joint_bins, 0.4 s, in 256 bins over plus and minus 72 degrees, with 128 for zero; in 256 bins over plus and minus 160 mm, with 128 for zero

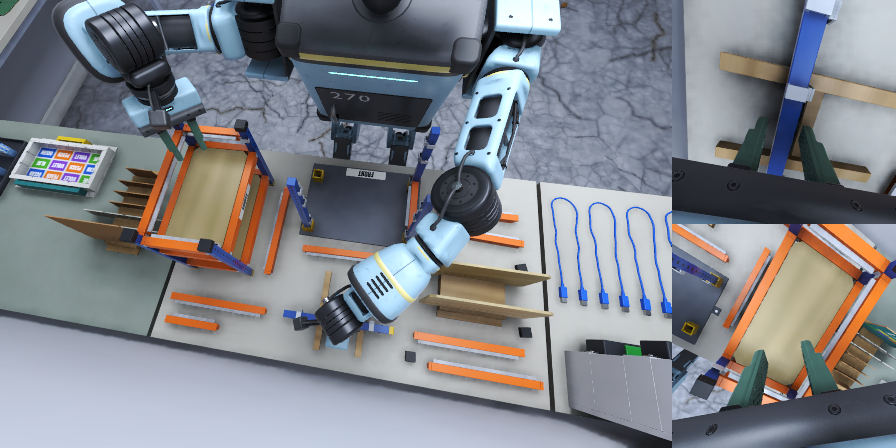R joints 122 77 -62 134 -73 107 -167, 342 -336 330, 21 0 -98, 70 -69 15, 38. L joints 113 -6 -124 44 -65 66 -44, 603 7 30, 0 -1 -100, -100 -2 0, 36. Torso joints 436. Base. Camera 627 36 834, -33 -11 -94, -18 98 -5

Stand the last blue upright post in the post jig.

128 128 128 128 128 128 128 89 128 128 128 129 128 128 129 0 128 128 128 128
